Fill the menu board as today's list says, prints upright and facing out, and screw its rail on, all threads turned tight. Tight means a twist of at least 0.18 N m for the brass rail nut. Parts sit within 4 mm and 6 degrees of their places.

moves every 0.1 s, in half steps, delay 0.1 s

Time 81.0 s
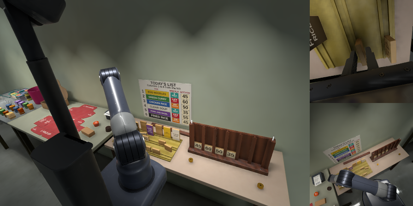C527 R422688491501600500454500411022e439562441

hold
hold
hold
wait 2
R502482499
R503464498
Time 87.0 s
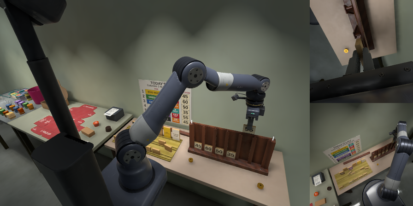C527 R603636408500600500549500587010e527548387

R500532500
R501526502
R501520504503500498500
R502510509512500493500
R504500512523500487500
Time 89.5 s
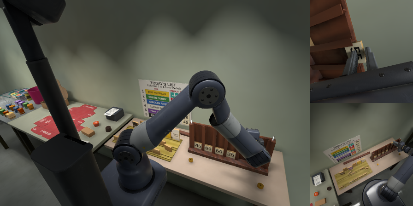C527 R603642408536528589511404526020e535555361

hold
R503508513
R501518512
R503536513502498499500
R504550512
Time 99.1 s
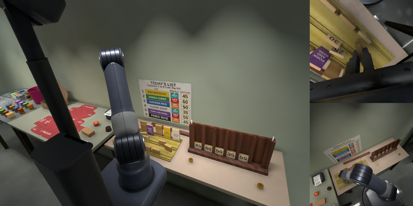C527 R445665464500600500411500455010e454536418

R597470458500548500500
R598470457499548498500
R600468459499548498500
R597470458500546500500
R594470458499546498500
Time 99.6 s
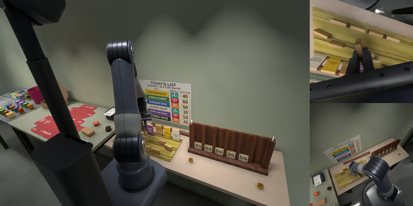C527 R471657453500600500400500499010e467528405

R597470458500548497500
R595470460499548498500
R600470459500548500500
R598470460499548498500
R598468460499548498500
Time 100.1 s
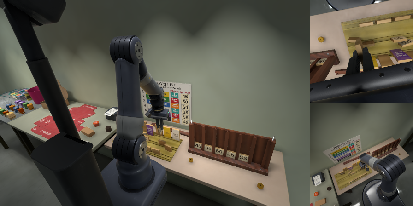C527 R496649442499600500410499543010e475525393

R597468458499548498500
R598470460499548498500
R596470461499546498500
R596470461499546498500
R598470460499546498500
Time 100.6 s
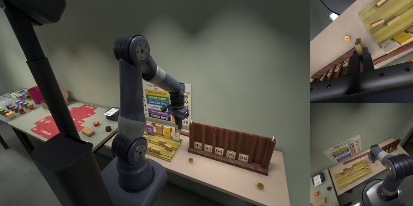C527 R522641431499600500438500578010e480524386

R598474460499546498500
R599476462500546500500
R600478463502544499500
R600482463500542497500
R600484463499542498500
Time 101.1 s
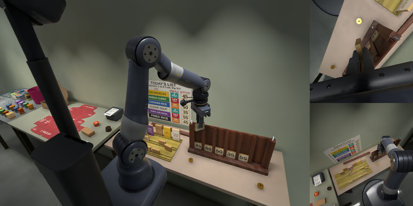C527 R549634421499600500476499597010e490526385

R599486464499540498500
R602490465499538498500
R603494466500536500500
R601496468500536500500
R600500469499534498500
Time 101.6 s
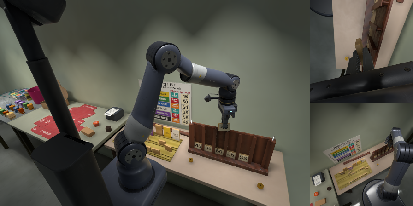C527 R580631410499600500517500599010e511535385

R601504470500532497500
R602508472500530497500
R599508472499528498500
R587510476500524500500
R571510481502516499500
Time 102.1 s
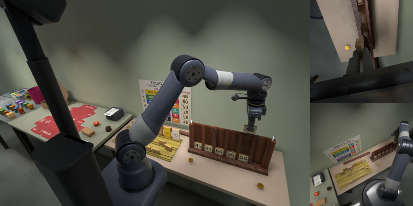C527 R605633403500600500542501591010e527547384

R549508488500508497500
R530504492
R512500499
R502498499
hold
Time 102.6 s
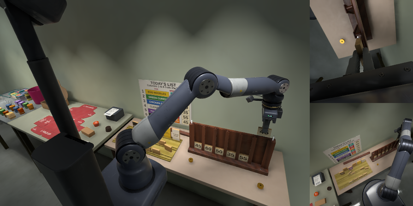C527 R617635400500600500550500587010e536557384

hold
hold
hold
R496498501
hold
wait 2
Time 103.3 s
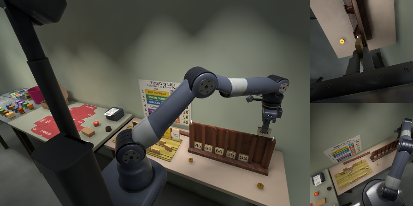C527 R617635400500600500549500587010e536557384

R497512500500500500507
R496526501
R497534502
R500532503
R501526502
R501522504504500499500
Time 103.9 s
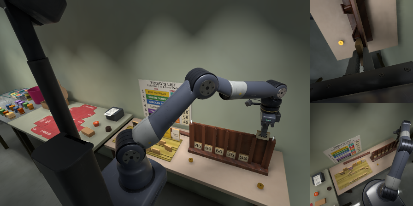C527 R617641401500600500550500587010e537559384

R502510509512500493500
R503500510523500487500
R505494514531500481500
R507494515537500479507
R508492517539500478500
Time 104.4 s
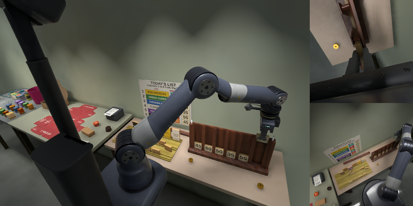C527 R617645401507599512549486586012e535556381

R508492517540498477510
R506492518540498477505
R500496507539500478500
R500494510539500478500
R500496510538498481500
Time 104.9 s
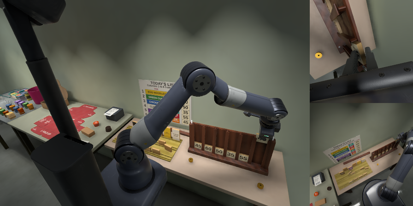C527 R617643402526585545542448574020e530549371

R500496510537496482500
R500496510537492482500
R499498511534490482500
R499498511535490483500
R500498510535490483500
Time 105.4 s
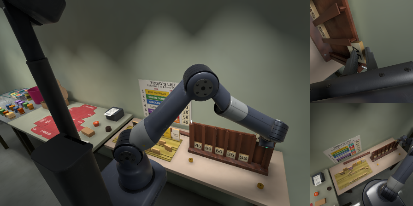C527 R617643401535565568530424558019e531550365

R500498510535490483500
R500498510536490485500
R500498510535490486500
R503500510529492488500
R501500512521494491500
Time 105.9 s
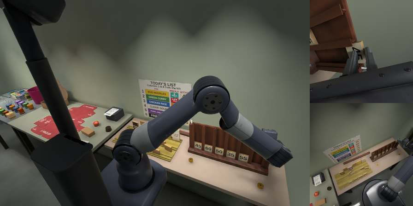C527 R617642400536536586515407533019e538559359

R501498512511496494500
R503498513505498496500
hold
hold
R503506513
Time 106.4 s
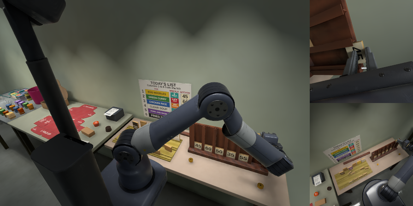C527 R616642400536527589511404525019e540563357

R501518512
R503536513
R503550513
R503558513
R503568513
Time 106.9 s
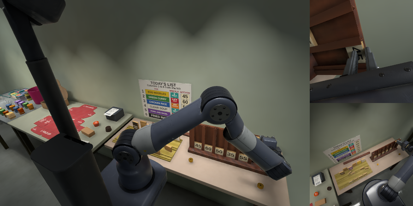C527 R616648400536526590510404524019e542567356

R504568512
R505570514
R504568515
R504568515
R503566513
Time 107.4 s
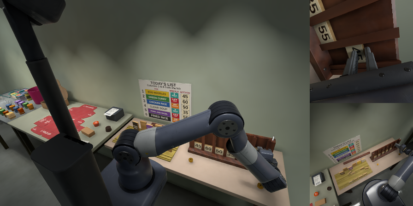C527 R616666400536526590510403524019e549580355

R503558513
R503542513
R504530515
R504516515
hold
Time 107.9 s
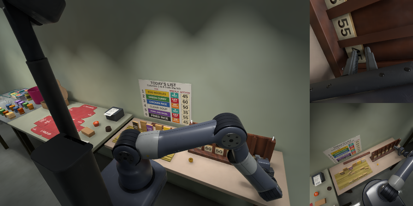C527 R616679400536526590510404524019e552591355

hold
R496498501
R483494488499498498513
R454486480489494489500
R427478483477488480500
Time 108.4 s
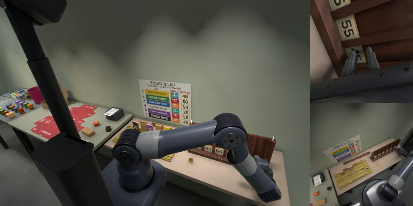C527 R614679398535527590509404526028e551590354

R405476505465480471500
R400476524459474466500
R394478533456468466500
R393478534456464466500
R393478534459460466500
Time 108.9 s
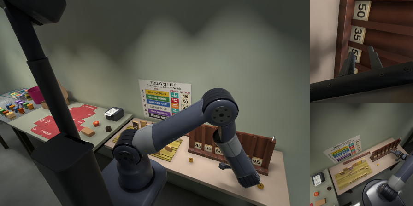C527 R588673402527549583474421555032e543568357

R394478533460458468500
R394478533461456469500
R397478534464454472500
R396480535464450472500
R397482536465448474500
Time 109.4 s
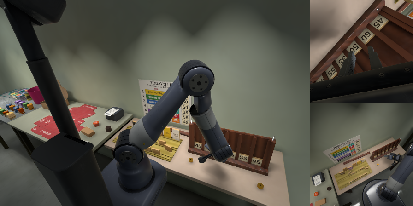C527 R560667411514571569431456558032e528547368

R398486538465446474500
R399490540466442473500
R403494542468438474500
R409496542469436476500
R414502543469436479500
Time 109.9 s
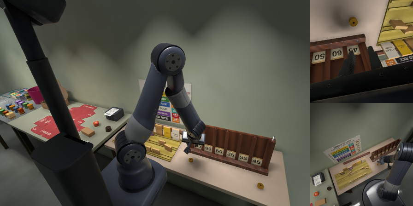C527 R533665421502588547402491520032e508533383

R419508545469436479500
R428514548470436480500
R435520547471434482500
R438524548471432485500
R440528546470434488500
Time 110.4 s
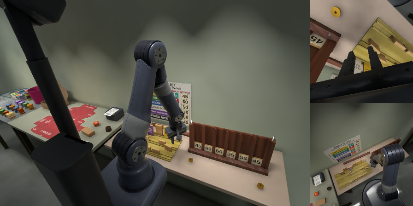C527 R511669435499599517412507454032e492532402

R450532541474444492500
R462534532479456496500
R476530518488472497500
R488524507494486499500
R496514501
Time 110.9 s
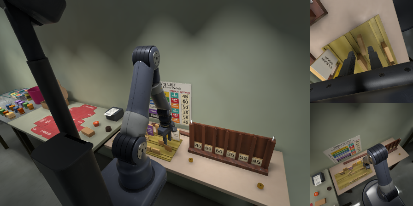C527 R502677443501600500433501426032e489538416

hold
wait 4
R502500499
hold
hold
hold
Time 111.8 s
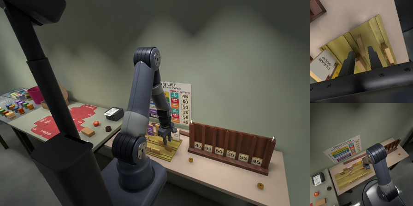C527 R502678443500600500434500425032e489539418

R500510497500500500490
R500522497
R500530497
R500532497
R500530497500502500500
R500524500
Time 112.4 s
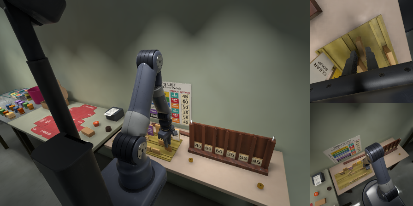C527 R502684442500600500434500425022e492543422

R500514500
hold
hold
R500498497500500500478
hold
